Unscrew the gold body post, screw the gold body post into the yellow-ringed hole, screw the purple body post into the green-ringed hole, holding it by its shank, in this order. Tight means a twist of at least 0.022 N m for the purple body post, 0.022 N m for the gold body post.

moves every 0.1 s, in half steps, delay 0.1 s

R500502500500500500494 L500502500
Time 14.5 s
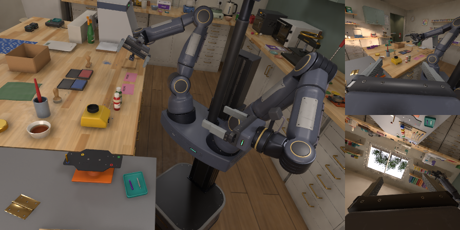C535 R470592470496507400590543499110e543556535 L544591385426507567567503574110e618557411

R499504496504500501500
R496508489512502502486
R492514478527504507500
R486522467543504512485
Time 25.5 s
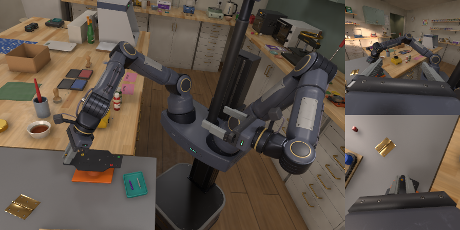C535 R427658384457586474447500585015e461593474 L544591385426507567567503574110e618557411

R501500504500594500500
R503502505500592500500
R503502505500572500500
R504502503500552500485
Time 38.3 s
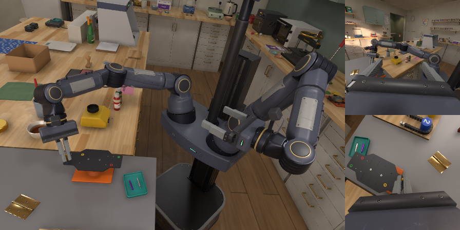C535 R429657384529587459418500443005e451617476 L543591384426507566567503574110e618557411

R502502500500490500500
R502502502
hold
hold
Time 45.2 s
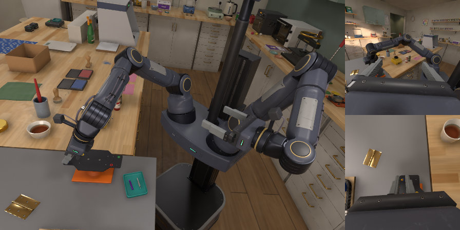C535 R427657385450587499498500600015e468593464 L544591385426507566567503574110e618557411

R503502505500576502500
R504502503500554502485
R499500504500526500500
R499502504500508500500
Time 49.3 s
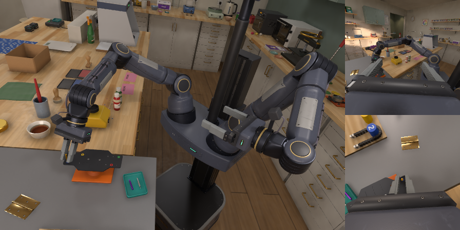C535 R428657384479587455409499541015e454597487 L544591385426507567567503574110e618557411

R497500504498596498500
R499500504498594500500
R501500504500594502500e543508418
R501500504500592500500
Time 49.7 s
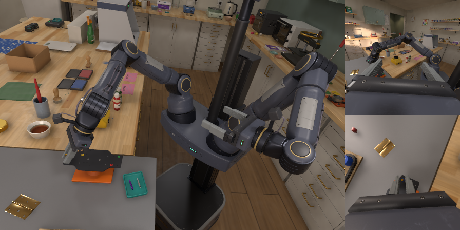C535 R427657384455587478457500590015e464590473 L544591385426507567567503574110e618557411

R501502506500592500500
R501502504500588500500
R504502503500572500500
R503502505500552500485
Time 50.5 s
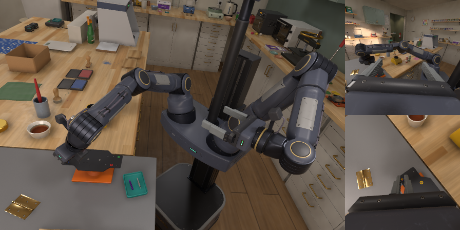C535 R428657385456587524547500588006e478605446 L544591385426507566567503574110e618557411

hold
R500502500500498500500
R500502500500482500500
R500502500500460502500e469458547
R498502500498434500500
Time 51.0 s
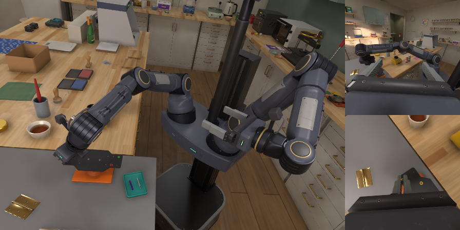C535 R428657385455587522542499591005e477604448 L544591385426507566567503574110e618557411

R498502498500414500500
R498502498500410500500
R500502498500410500500e456474585
R500502498500408500500
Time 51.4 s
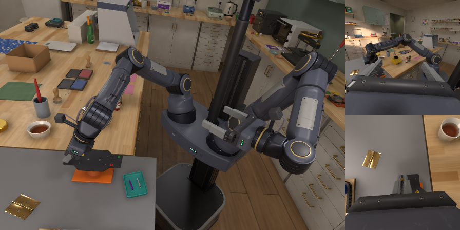C535 R428657385450586493486500599005e468591465 L544591385426507567567503574110e618557411

R502502498502408500500
R502502498502406500500e453522569
R502502498502406500500
R504502499500408500500
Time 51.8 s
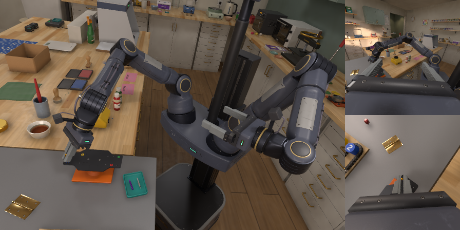C535 R428657384467587463425500566004e458592482 L544591385426507566567503574110e618557411

R504502499500408500500e456568527
R504502499500410502500
R504502499500408502500
R504502501500406502500
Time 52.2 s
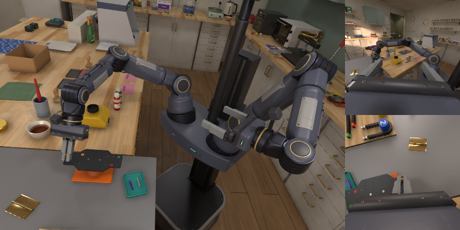C535 R428657384498587450400500504005e449605489 L543591385426507566567503574110e618557411

R504502501500412502500
R504502501500426500500
R504502501500448500510
R502502500500474502500
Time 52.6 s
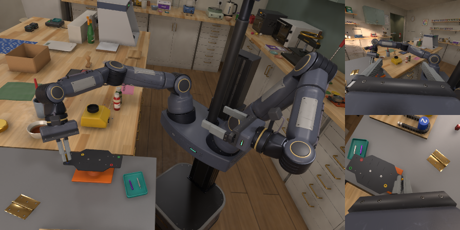C535 R429657384529587460419501442005e451616475 L543591385426507566567503574110e618557411

R502502500500492502500
hold
hold
hold
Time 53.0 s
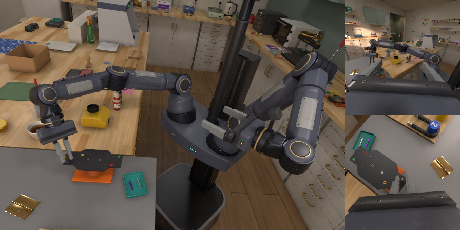C535 R429657384534587463426500433015e453617470 L544591385426507566567503574110e618557411

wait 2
R500500502500520500500e484500532
R500500500500542500500
R500500502500566500500
R500500502500584500500
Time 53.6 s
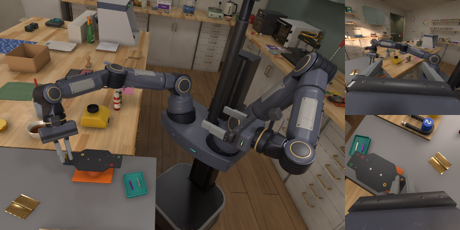C535 R429657384527587459417500445015e450616476 L544591385426507566567503574110e618557411

R498500502498592500500e497444562
R498500502498592500500
R500500502498592500500
R500500502500594500500e540430481
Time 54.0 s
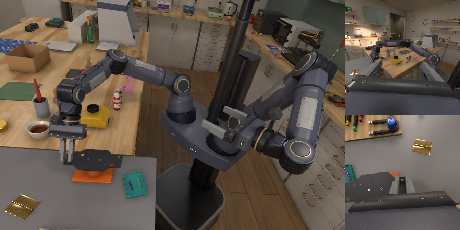C535 R428657384500587450400500498015e450604489 L544591385426507567567503574110e618557411

R500500502500594498500
R497500504498592498500
R499500504498592500500
R499500504500596500500e545492423
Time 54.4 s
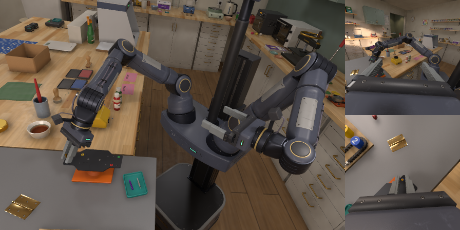C535 R428657384466587464428500569015e459591481 L544591385426507567567503574110e618557411

R499500504500596500500
R499502506500592500500
R503500505500592500500
R503502505500590500500
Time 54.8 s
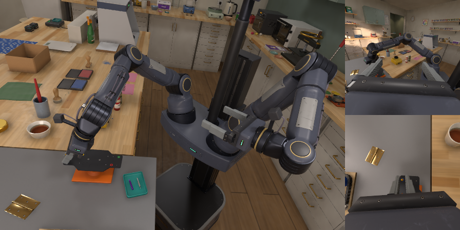C535 R427657385450587495490500600015e469592464 L544591385426507566567503574110e618557411

R504502503500576500500
R501502504500554500485
R501500504500528500500
hold
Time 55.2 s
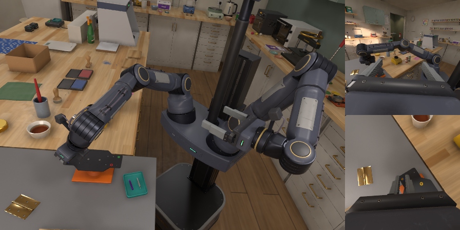C535 R428657385456587522545500590015e478604447 L544591384426507566567503574110e618557411

hold
hold
hold
R500502500500496500500
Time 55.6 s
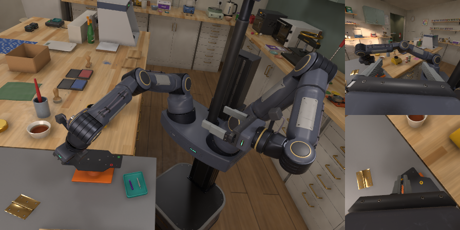C535 R428657385456587524548500588005e479605446 L544591385426507566567503574110e618557411

R500502500500480500500e482482523
R500502500500460502500
R498502500500436500500
R498502498500418500500
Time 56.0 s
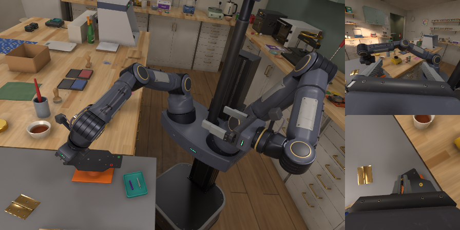C535 R428657385452586517534500594005e475601451 L544591385426507567567503574110e618557411

R500502498500410500500e453456591
R500502498500404500500
R500502498500406498500
R502502498500408500500
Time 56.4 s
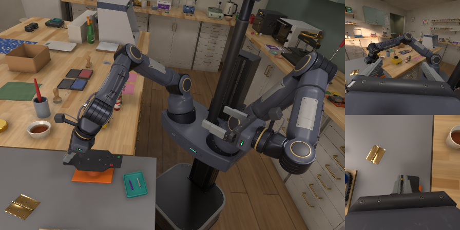C535 R428657385452586484469500595005e466590470 L544591385426507567567503574110e618557411

R502502498502408500500
R504502499502408500500e451540558
R504502499500406500500
R504502499500408500500
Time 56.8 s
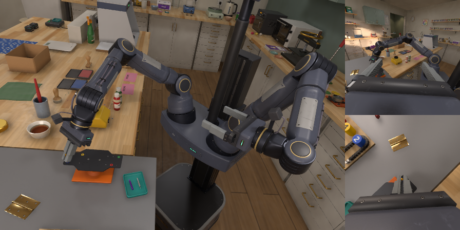C535 R428657384474587458415500552005e456594485 L544591385426507566567503574110e618557411

R504502499500408502500
R504502499500408502500e477576480
R504502501500408502500
R504502501498412502500
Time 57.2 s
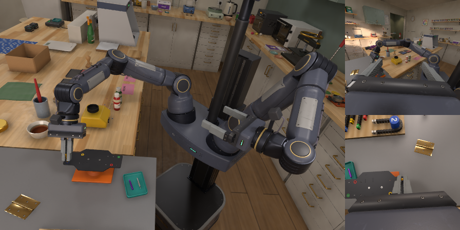C535 R429657384508587451401500485005e449609487 L544591385426507566567503574110e618557411

R504502501498426502500
R504502501500448502510
R502502500500472500500
R502502500500492500500
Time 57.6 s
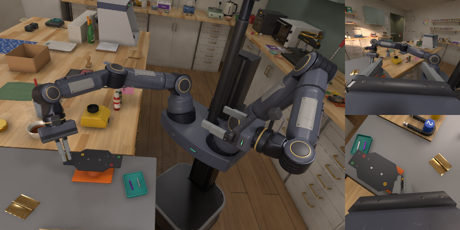C535 R429657384533586462424500435005e452617472 L543591385426507566567503574110e618557411

hold
hold
hold
hold
hold
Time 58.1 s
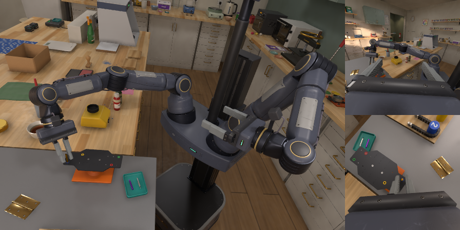C535 R429657384534586463426500433015e453617470 L544591385426507566567503574110e618557411

R500500502500518502500
R500500500500542500500
R500500502500566500500e473474582
R498502502500584500500
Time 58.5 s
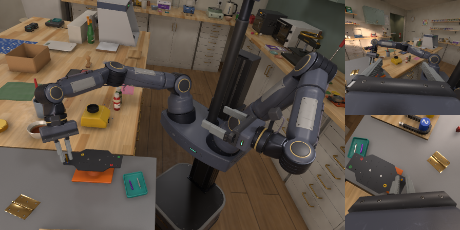C535 R429657384525587457413500450015e451615476 L544591385426507567567503574110e618557411

R498500502500592500500
R500500502500592498500e515434531
R500500502498592498500
R500500502498594500500
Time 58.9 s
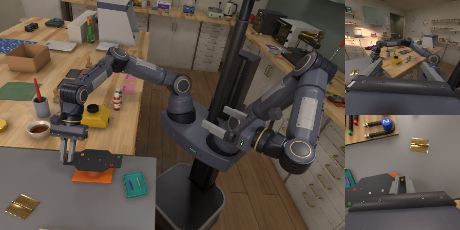C535 R428657384493587451401500515015e450604489 L544591385426507567567503574110e618557411

R500500502500596500500e546440460
R499500504500594500500
R497500506500592500500
R499498504498596500500
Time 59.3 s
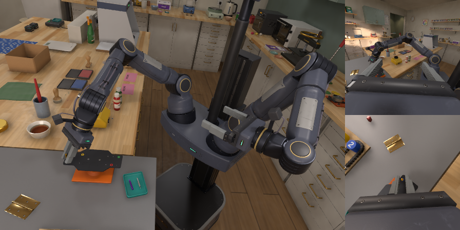C535 R428657384462587467434500575015e459591481 L543591385426507567567503574110e618557411

R499500504500596500500e544510417
R501502504500594500500
R501502504500594500500
R503502505500590500500
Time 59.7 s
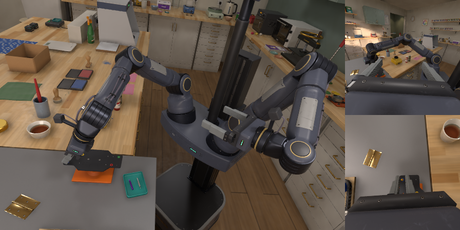C535 R427657385450587495491500600015e469592464 L544591385426507566567503574110e618557411

R503502505500574500500
R501502504500552500485
R501500504500528500500
hold
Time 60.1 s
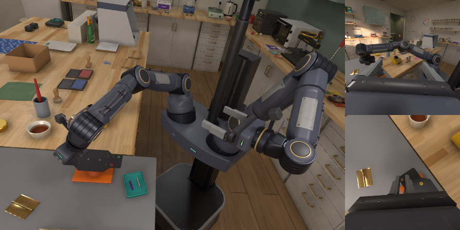C535 R427657386456587522545500590015e478604447 L544591385426507566567503574110e618557411

R500500502500500502500
hold
hold
R500502502500496500500
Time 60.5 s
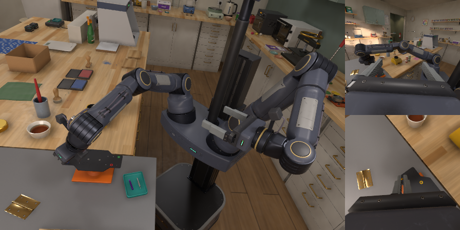C535 R428657385456586524548500588004e479605445 L544591385426507566567503574110e618557411

R500502502500480500500
R498502500500460500500e469460547
R498502500500436500500
R498502500500418500500
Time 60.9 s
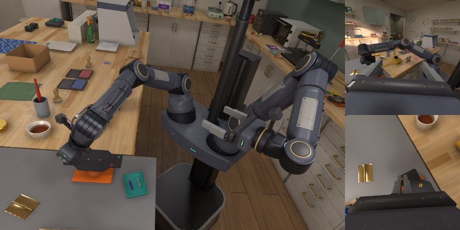C535 R428657385452586514529500596004e476600451 L544591385426507567567503574110e618557411

R498502498500406500500
R498502498500406500500e453472589
R500502498500406500500
R500502498502408500500
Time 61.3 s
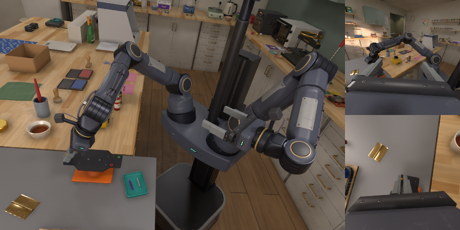C535 R428657385454587480461500592005e466590470 L544591385426507567567503574110e618557411

R503502496502406500500
R503502496500406500500e450540562
R502502498500408500500
R504502499500406500500
